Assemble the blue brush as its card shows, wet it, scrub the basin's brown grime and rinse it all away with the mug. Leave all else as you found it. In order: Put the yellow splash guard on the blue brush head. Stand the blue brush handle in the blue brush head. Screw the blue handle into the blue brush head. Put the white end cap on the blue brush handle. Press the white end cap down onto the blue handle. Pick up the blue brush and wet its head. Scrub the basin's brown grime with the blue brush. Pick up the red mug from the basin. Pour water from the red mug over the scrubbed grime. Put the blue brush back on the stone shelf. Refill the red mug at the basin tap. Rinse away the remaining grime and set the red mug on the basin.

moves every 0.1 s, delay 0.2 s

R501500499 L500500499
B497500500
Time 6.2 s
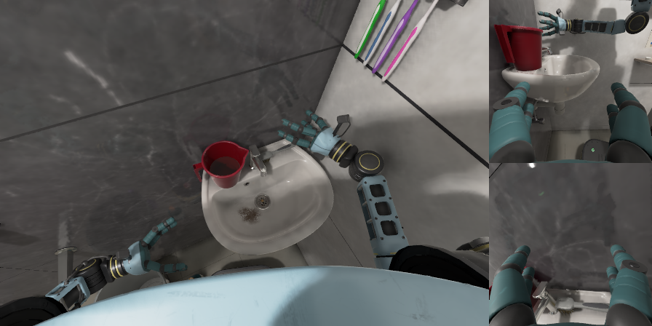C559 R541613357432507573570536562112t519434631i519566631m481566631r481434631e579610241 L453653279593507537537500407112t519566631i519434631m481434631r481566631e398591210

B490500500
L501499498 B479500500
B468500500
B459500500
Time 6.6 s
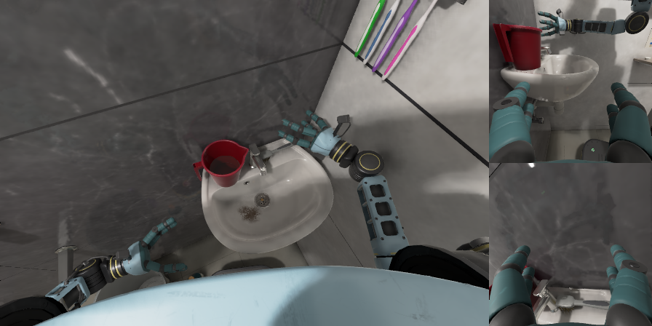C559 R541614357432507573570537562112t519434631i519566631m481566631r481434631e579610240 L453654278593507537537500407112t519566631i519434631m481434631r481566631e398590209

B451501500
R500499498 B444501501
B439501501
B435500500
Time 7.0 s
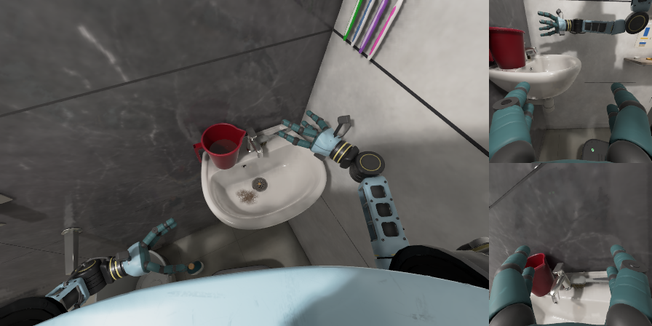C559 R541613357432507573570536562112t519434631i519566631m481566631r481434631e579610243 L453653278593507537537500407112t519566631i519434631m481434631r481566631e397590212

B433500500
B433500500
B435501500
B438501500
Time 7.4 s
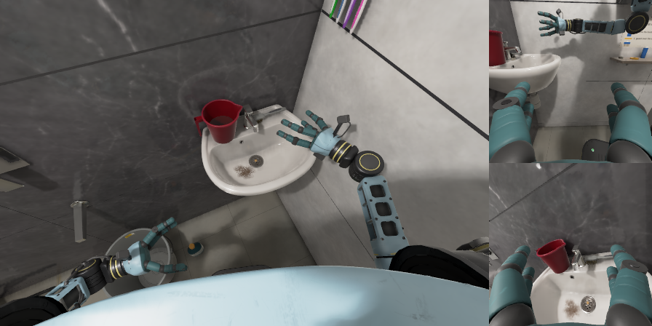C559 R541613357432507573570536562112t519434631i519566631m481566631r481434631e579610244 L453653279593507537537500407112t519566631i519434631m481434631r481566631e397590214

B443500501
B449500501
B457501500
B466501500
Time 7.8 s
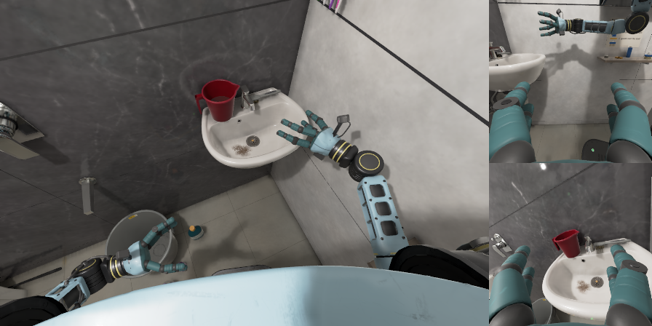C559 R541613358432507573570536562112t519434631i519566631m481566631r481434631e579610244 L453653279593507537537500407112t519566631i519434631m481434631r481566631e398591214

B476500500
B486500500
hold
hold
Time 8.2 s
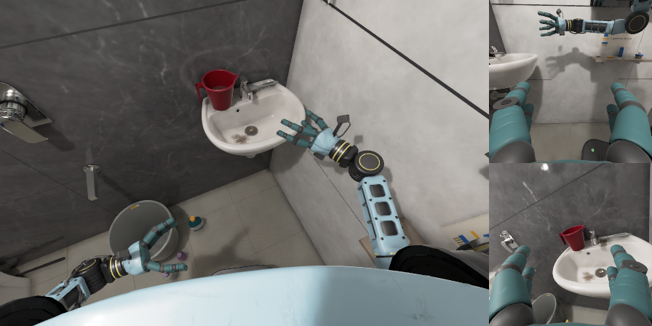C559 R541613358432507573570536562112t519434631i519566631m481566631r481434631e579610243 L453653280593507537537500407112t519566631i519434631m481434631r481566631e398591212

hold
hold
hold
hold
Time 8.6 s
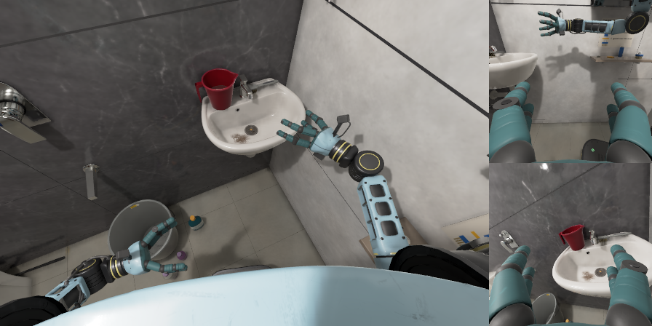C559 R541613357432507573570537562112t519434631i519566631m481566631r481434631e579610240 L453653279593507537537500407112t519566631i519434631m481434631r481566631e398590209

hold
hold
hold
R500501500 L500501500
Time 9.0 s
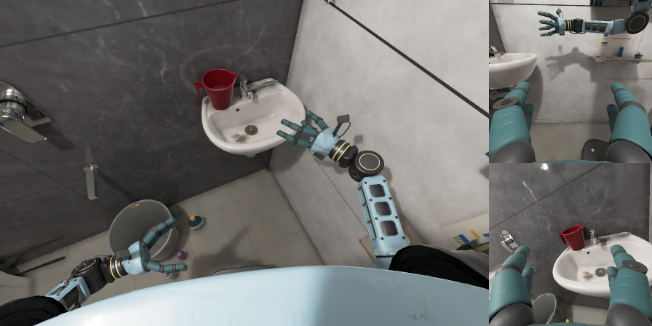C559 R541613357432507573570536562112t519434631i519566631m481566631r481434631e579610241 L453653279593507537537500407112t519566631i519434631m481434631r481566631e398591210

R501507499e500507500 L500507499e500507500
R501515499e500516500 L501515499e500516500
R501524499e500523500 L501524499e501524500
R500529499e498526500 L501529500e502528502
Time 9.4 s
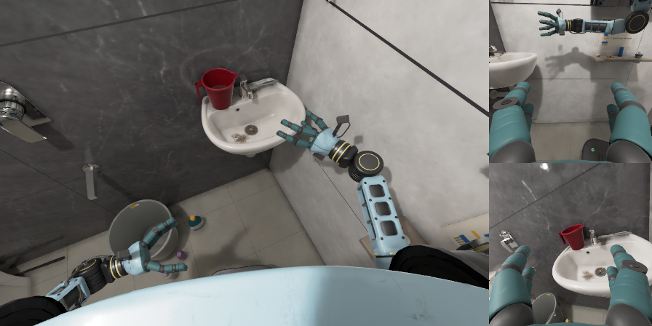C559 R541614357432507573570536562112t519434631i519566631m481566631r481434631e579609241 L453654279593507537537500407112t519566631i519434631m481434631r481566631e398590210

R500530499e498526500 L500530500e502529502
R500527499e499526500 L500527500e501527501
R501520499e502525500 L500520499e498522498
R501511499e503518500 L501511499e497514497
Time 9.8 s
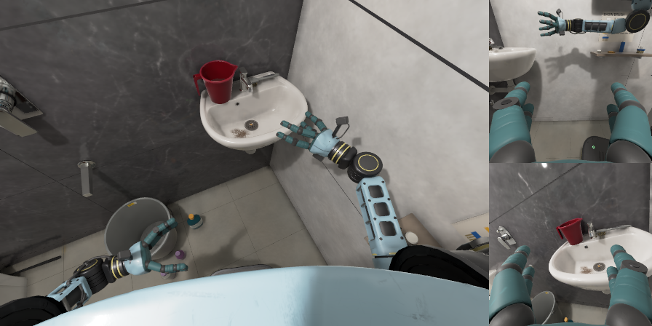C559 R541615357432507573570537562112t519434631i519566631m481566631r481434631e578609241 L453655279593507537537500407112t519566631i519434631m481434631r481566631e399590211

hold
hold
hold
R498492496503496496500t500506500i500494500m500494500r500506500 L496501488498502499500t500494500i500506500m500506500r500494500
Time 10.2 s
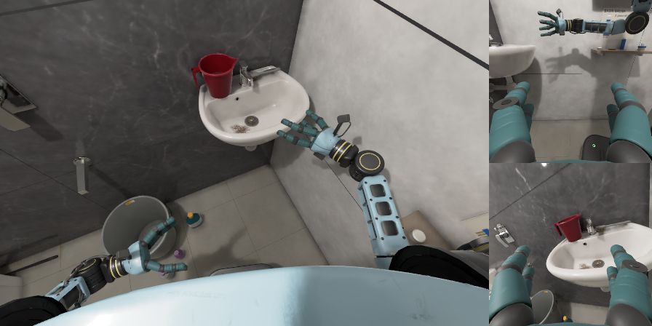C559 R541613357432507573570536562112t519434631i519566631m481566631r481434631e579610241 L453653279593507537537500407112t519566631i519434631m481434631r481566631e398590210

R495482492507491491500t500512500i500488500m500488500r500512500 L492501476496504498500t500488500i500512500m500512500r500488500
R490471486512484484500t500511500i500489500m500489500r500511500 L487500463493505497500t500488500i500512500m500512500r500488500
R485464481515479479500t500511499i500489499m500489499r500511499 L483498454491506496500t500489500i500511500m500511500r500489500
R480464475518475475500t500511500i500489500m500489500r500511500 L476494447489506495500t500489500i500511500m500511500r500489500
R477467471519473473500t500503500i500496500m500496500r500504500 L471491443488506494500t500496500i500502500m500502500r500498500
